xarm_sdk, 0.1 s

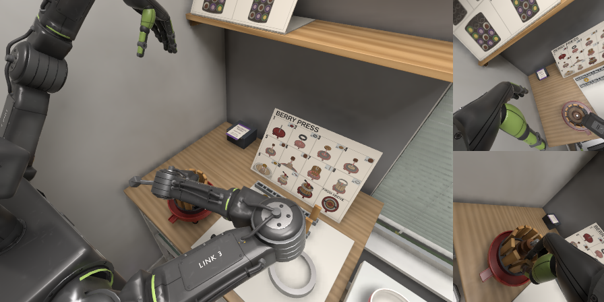R 385 -24 1016, 2 0 -100, 88 48 1, 0, tips 16 35 124, 16 55 126, 6 45 63, -11 43 56, -22 42 51. L 499 93 1439, -22 -3 -97, -97 -9 22, 96, tips 15 12 123, 21 -106 124, 4 -106 125, -13 -107 122, -28 -104 102. Base. Camera 107 -417 1651, 58 43 -69, 58 -81 -2
right.set_servo_cartesian([385.5, -23.7, 1016.2, 179.3, 0.7, 118.6])
right.set_gripper_position(2)
right.move_thumb(16.2, 34.7, 124.1)
right.move_index(16.5, 54.7, 125.6)
right.move_middle(6.2, 45.2, 62.7)
right.move_ring(-10.5, 43.0, 55.9)
right.move_little(-22.1, 41.7, 50.8)
left.set_servo_cartesian([499.3, 92.9, 1439.4, 167.0, -0.7, -84.8])
left.set_gripper_position(850)
left.move_thumb(15.1, 12.0, 123.1)
left.move_index(21.1, -105.6, 124.2)
left.move_middle(4.0, -106.2, 125.3)
left.move_ring(-12.5, -106.9, 121.5)
left.move_little(-28.1, -104.4, 102.2)
base.move(0.0, 0.0, 0.0)

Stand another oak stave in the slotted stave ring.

right.set_servo_cartesian([385.9, -23.5, 1010.3, 179.3, 0.7, 118.6])
right.set_gripper_position(0)
right.move_thumb(18.2, 45.9, 120.8)
right.move_index(18.3, 43.2, 121.4)
right.move_middle(6.1, 45.1, 62.5)
right.move_ring(-10.8, 43.4, 55.8)
right.move_little(-21.6, 41.3, 51.3)
left.set_servo_cartesian([499.4, 93.0, 1439.4, 167.0, -0.7, -84.8])
base.move(0.0, -0.1, 0.0)
